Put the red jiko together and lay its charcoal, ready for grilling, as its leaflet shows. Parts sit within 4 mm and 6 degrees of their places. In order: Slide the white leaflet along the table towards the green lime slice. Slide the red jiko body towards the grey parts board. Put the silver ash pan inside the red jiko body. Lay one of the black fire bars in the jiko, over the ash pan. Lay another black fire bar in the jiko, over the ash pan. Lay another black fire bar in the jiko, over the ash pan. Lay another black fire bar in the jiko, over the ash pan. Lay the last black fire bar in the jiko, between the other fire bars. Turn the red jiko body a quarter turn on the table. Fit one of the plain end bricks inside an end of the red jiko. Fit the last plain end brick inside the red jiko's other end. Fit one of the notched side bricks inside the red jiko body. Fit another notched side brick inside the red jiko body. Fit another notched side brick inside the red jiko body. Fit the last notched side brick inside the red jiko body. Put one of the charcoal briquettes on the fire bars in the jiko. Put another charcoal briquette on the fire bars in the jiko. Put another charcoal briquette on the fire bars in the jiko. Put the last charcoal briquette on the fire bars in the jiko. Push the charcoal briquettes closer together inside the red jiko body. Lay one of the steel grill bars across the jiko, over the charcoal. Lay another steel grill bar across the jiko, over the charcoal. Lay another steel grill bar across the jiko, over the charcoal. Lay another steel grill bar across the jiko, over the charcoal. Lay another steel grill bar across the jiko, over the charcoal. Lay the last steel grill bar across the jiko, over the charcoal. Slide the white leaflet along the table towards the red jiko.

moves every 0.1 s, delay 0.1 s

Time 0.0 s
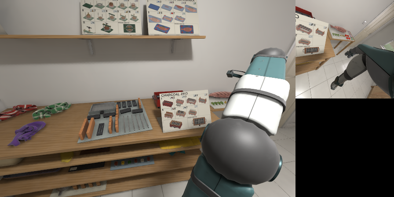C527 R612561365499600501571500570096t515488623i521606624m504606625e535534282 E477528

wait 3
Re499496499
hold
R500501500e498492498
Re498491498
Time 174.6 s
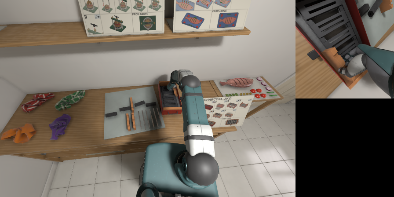C554 R565704430559573535424565495014t515532624i521562625m504561625e550596344 E507555

R509499501500501500500t500498500i500502500m500502500
R510499501500502500500t500496500i500504500m500504500
R511499501t500490500i500510500m500512500
R509498500500501500500t500488500i500513500m500514500
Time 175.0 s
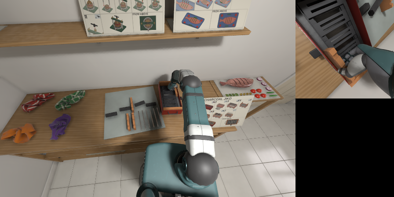C554 R567704430560572534424565496020t515529624i521565625m504563625e552596344 E507555

R506499499t500491500i500509500m500509500
R502499500t500497500i500502500
hold
hold
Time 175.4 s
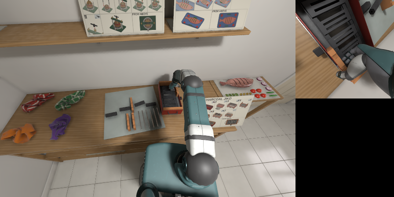C554 R570703430560572533424565497042t515518624i521576625m504575625e553596344 E507555

R500485499
R496471497
R481470486499502501500
R463482473497503502500
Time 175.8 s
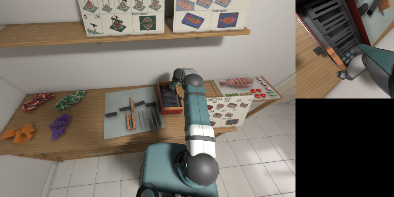C554 R569697430560572534424565497041t515519624i521575625m504575625e552591343 E507555

R451493465496503503500
R445500462496503503500
R444504461496503503500
R444505461496503503500
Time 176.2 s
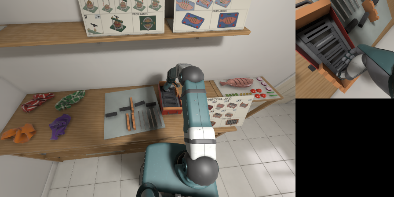C554 R552693417559576528421562498041t515519624i521575625m504575625e544578339 E507555

R443505460496503502500
R442505460496502502500
R443504460496501501500
R443505460495500501500
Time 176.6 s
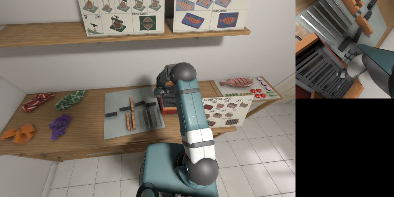C554 R529695401557579523419559498041t515519624i521575625m504575625e532571334 E507555

R443505461495500501500
R443505460496500500500
R443505460496500500500
R443504460496499500500
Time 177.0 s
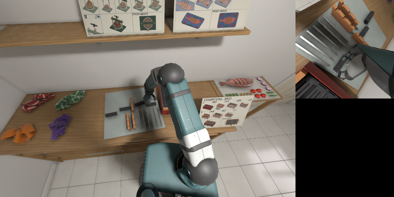C554 R506697384556581518419558494041t515519624i521575625m504575625e519568329 E507555

R443504460496499499500
R443505460496498499500
R443505460497498499500
R444505460497499498500
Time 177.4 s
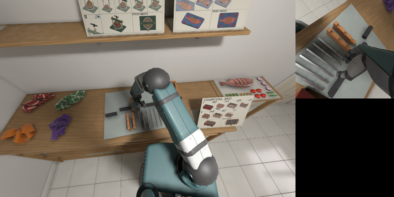C554 R482699368557581514419558489041t515519624i521575625m504575625e504569323 E507555

R445505461497499498500
R448506464497499498500
R463515474
R481523486
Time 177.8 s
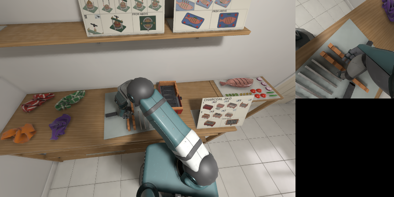C554 R460701352559580512421560485041t515519624i521575625m504575625e491573314 E507555

R494519495500500500500
hold
hold
hold
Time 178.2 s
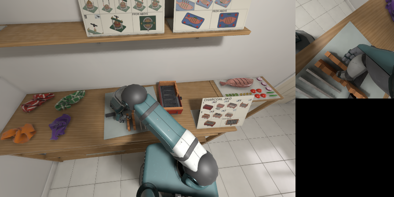C554 R455708348559580511422560485041t515519624i521575625m504575625e486579313 E507555

hold
R501509501t500502500
R501518501t500501500i500499500m500499500
R501524501
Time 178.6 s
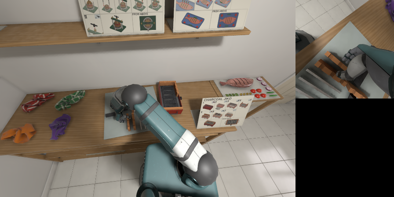C554 R455709348559580512422560485041t515519624i521575625m504575625e486580314 E507555

R500523501
R500518500
R501513500
R500507500
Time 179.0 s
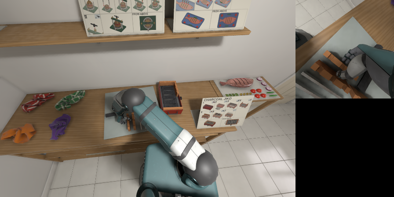C554 R455718348559580511422560485039t515520624i521574625m504574625e484587315 E507555

R500503500
hold
hold
Rt500505500i500496500m500495500
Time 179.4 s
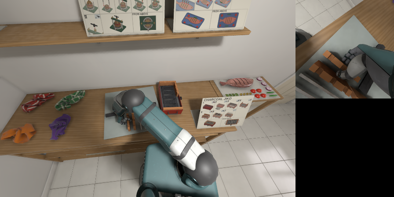C554 R455720348559580512422560485039t515520624i521574625m504574625e484589316 E507555

hold
Ri500496500m500495500
Rt500504500i500496500m500495500
Rt500504500i500496500m500495500
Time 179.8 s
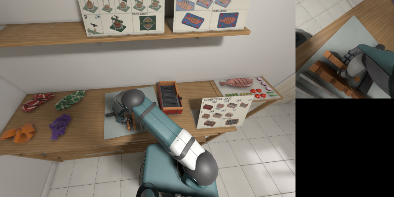C554 R455720348559580512422560485029t515525624i521569625m504569625e484588316 E507555

Rt500504500i500496500m500495500
Rt500501500i500496500m501500500
Rt500499500i500496500m500501500
Rt500503499i500499500m500498499
Rt501510498i499496499m500496499
Rt501516496i499493497m500494498
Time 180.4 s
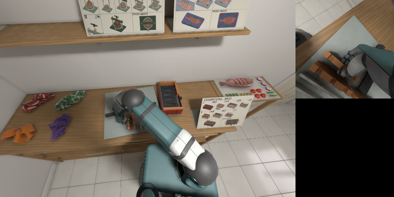C554 R455720348559580512422560485025t515526625i521565626m504567625e484588316 E507555

Rt501517495i499491497m500494498
Rt501515496i500491497m500493498
hold
Rt501510497i500490497m500494498
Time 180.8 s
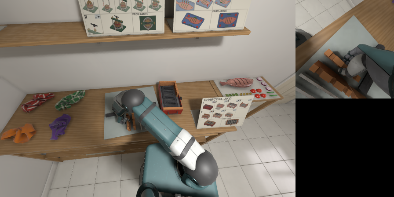C554 R455720348559580512422560485016t515533623i521564625m504564625e484588316 E507555

hold
R500492500
R500478500
R501460501500501500500
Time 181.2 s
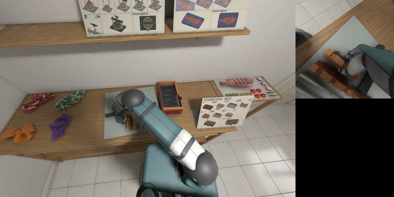C554 R455719348559580512422560485015t515533623i521563625m504563625e484588315 E507555

R503445502500503500500
R509444510500511500500
R519455522500524500500
R529472532499535500500
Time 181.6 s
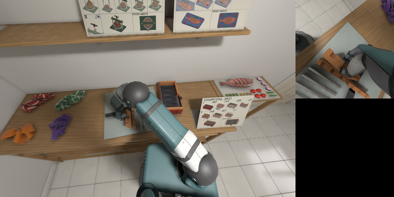C554 R456700350559580508420560490015t515533623i521563624m504563625e489573313 E507555

R533486536499539500500
R534494536499540500500
R534497535500540500500
R535496535500540500500
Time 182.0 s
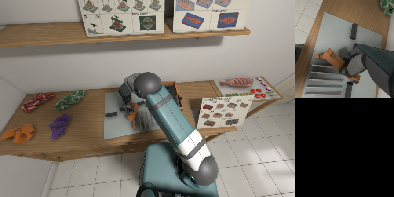C554 R469692362555580477426560531015t515533623i521563624m504563625e500569320 E507555

R536496535500540500500
R536496535501539500500
R537497534501539500500
R537496534501539500500
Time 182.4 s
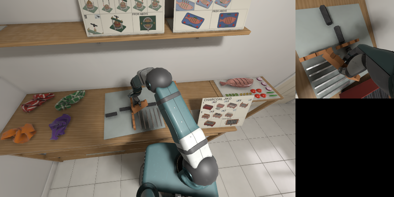C554 R483691376534580450455560566015t515533623i521563624m504563625e510571327 E507555

R538496533500540500500
R538496533500540500500t500510497m501494498
R538496534501540500500
R539496534501539500500
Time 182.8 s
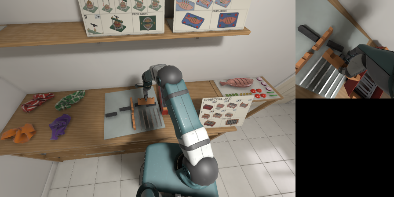C554 R497690389502580440498560580015t515533623i521563624m504563625e521573333 E507555

R540496533501540500500
R540496533500540500500
R539496533500540500500
R540497533501539500500
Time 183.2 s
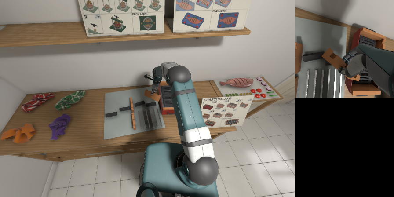C554 R512689403469580449541560569014t515533623i521562624m504563625e532577337 E507555

R540496533501539500500
R540496533501539500500
R538496532501539501500
R534497529501534500500
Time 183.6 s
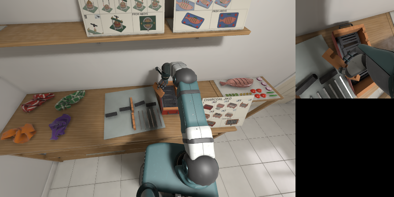C554 R527687418446580474571560537014t515533623i521562624m505563625e541584341 E507555

R528497524500528500500
R519498516500519500500
R508498507
hold
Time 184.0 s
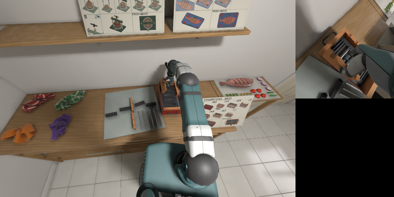C554 R538687429440580498580560505014t515533623i521562624m505563625e546592343 E507555

hold
hold
R500510499500499500500
R499521498499498500500
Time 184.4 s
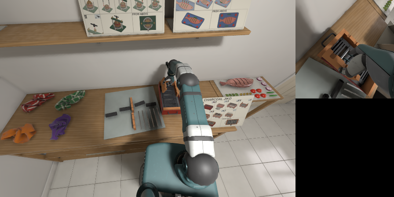C554 R539686429440580499580560504014t515533623i521562624m505563625e546592343 E507555

R498526497
R499524499499499500500
R499521499
R498518500
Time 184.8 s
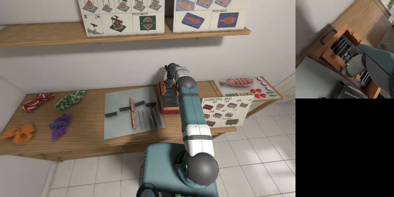C554 R538696428440580496580560505014t515533623i521562624m505563625e546599344 E507555

R495513502
R494509502
R495508502
R498509501
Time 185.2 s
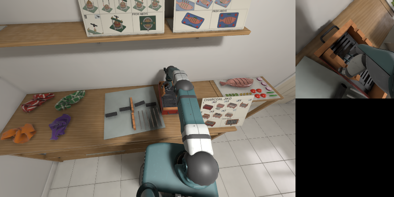C554 R537702429440580496580560505014t515533623i521562624m505563625e545605345 E507555

R500506501
R500502500
hold
hold
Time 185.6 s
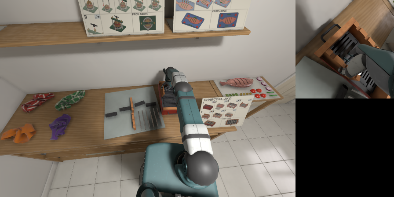C554 R536704430440580496580560505014t515533623i521562624m505562625e545609345 E507555

R496500500500499500500t500507498i500494498m500496498
R493499500t500503499i500498499m500499499
R490499500500498500500t500499500i500501500m500501500
R490498499t500498500i500503500m500503500
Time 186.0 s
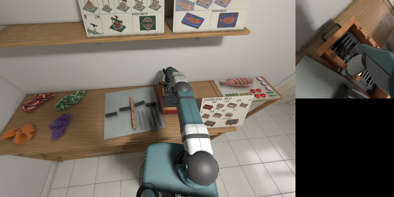C554 R535704429440580496580560506016t515532623i521563624m504562624e544609345 E507555

Rt500496500i500505501m500505501
Rt500491500i500510501m500510501
Rt500490500i500511500
Rt500493500i500506500m500505500
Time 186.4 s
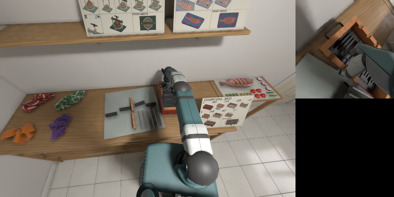C554 R533704429440580495580560507028t515526624i521569625m504569625e543608345 E507555

Rt500498500i500501500
hold
R500492500
R500478500i500499500
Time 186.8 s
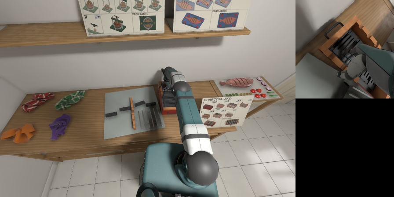C554 R533704429440580495580560507039t515520624i521574625m504574625e543608345 E507555

R496465497500495500500
R490458490500488500500
R482467481500478500500
R475485473500469500500
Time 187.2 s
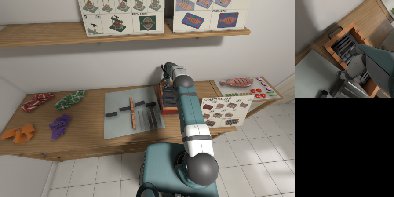C554 R530690426441580489578560516039t515520624i521574625m504574625e542596344 E507555

R470501468499463500500
R468506467499461500500
R468507467499460500500
R469506468500461500500
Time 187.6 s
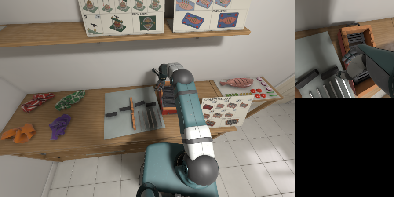C554 R518690412455580461560560553039t515520624i521574625m504574625e537584341 E507555

R469506468500461500500
R469506468500461500500
R469506468500461500500
R469506467500461500500
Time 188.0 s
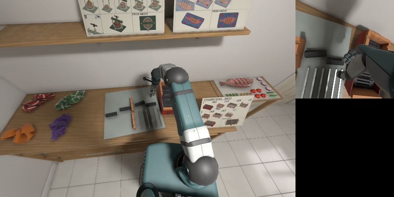C554 R506692399482580443523560577039t515520624i521574625m504574625e529579338 E507555

R470506467499461500500
R470506467499461500500
R470506467500461500500
R470506467500461500500
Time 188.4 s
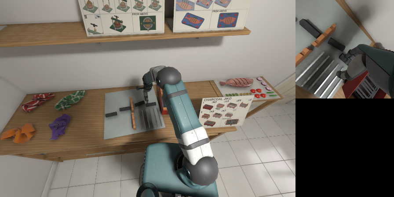C554 R495695385516580442479560577039t515520624i521574625m504574625e520576334 E507555

R471506467500462500500
R471506467500462500500
R472506466500461500500
R473505466500461500500
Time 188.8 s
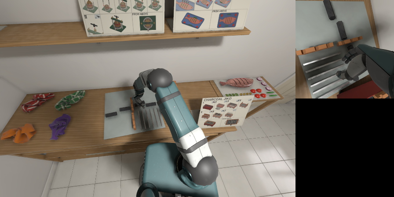C554 R484697372544580459442560555039t515520624i521574625m504574625e510573328 E507555

R473505466500461500500
R474505466500461500500
R475506466500462500500
R476506467499463499500
